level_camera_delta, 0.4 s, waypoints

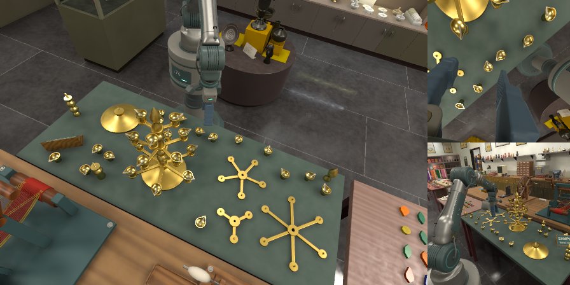R 30 678 663, -1 100 9, -12 -9 99, 73. Base. Camera 878, 7 81 59, 100 -9 0

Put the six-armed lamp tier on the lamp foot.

R619608456502444500500
